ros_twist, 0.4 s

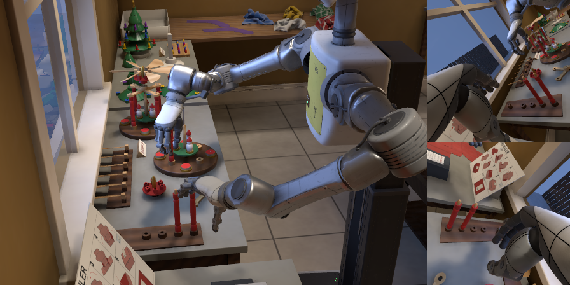R 570 -20 232, -1 0 -100, 51 86 -1, 30, tips 15 27 134, 25 74 135, 6 74 135, -11 43 71. L 474 353 252, 27 -32 -91, -58 70 -42, 104, tips 9 10 133, 25 -112 135, 6 -113 135, -11 -113 131. Base. Camera 468 1440 1015, -2 -89 -47, -100 3 -2

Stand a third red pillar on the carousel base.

right_twist: {linear: {x: -0.018, y: 0.234, z: -0.029}, angular: {x: -0.01, y: -0.02, z: 0.16}}
right_gripper: {position: 0.031}
right_thumb: {thumb_x: 0.000, thumb_y: 0.000, thumb_z: 0.000}
right_index: {index_x: 0.000, index_y: 0.000, index_z: 0.000}
right_middle: {middle_x: 0.000, middle_y: 0.000, middle_z: 0.000}
right_ring: {ring_x: 0.000, ring_y: 0.000, ring_z: 0.000}
left_twist: {linear: {x: 0.000, y: 0.000, z: 0.000}, angular: {x: 0.00, y: 0.00, z: 0.00}}
left_gripper: {position: 0.104}
left_thumb: {thumb_x: 0.000, thumb_y: 0.000, thumb_z: 0.000}
left_index: {index_x: 0.000, index_y: 0.000, index_z: 0.000}
left_middle: {middle_x: 0.000, middle_y: 0.000, middle_z: 0.000}
left_ring: {ring_x: 0.000, ring_y: 0.000, ring_z: 0.000}
cmd_vel: {linear: {x: 0.000, y: 0.000}, angular: {z: 0.000}}
